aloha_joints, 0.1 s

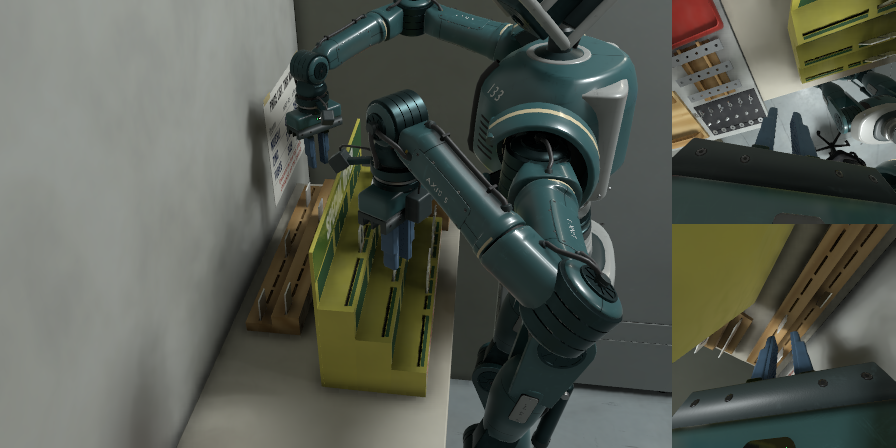R joints 101 25 -103 88 101 -83 100, 493 -94 219, -2 0 -100, 63 78 -1, 20. L joints 94 102 -58 135 117 -115 -167, 222 382 350, 0 0 -100, -43 -90 0, 20. Torso joints 489. Base. Camera 68 1135 922, 25 -79 -56, -96 -27 -6
[1.636, 1.780, -1.006, 2.354, 2.035, -2.012, -2.913, 0.18, 1.760, 0.445, -1.797, 1.539, 1.762, -1.440, 1.741, 0.18, 0.489, 0.000, 0.000, 0.000]

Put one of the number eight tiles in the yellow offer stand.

[1.636, 1.779, -1.006, 2.354, 2.035, -2.012, -2.911, 0.18, 1.713, 0.453, -1.866, 1.521, 1.719, -1.350, 2.027, 0.18, 0.489, 0.000, 0.000, 0.000]
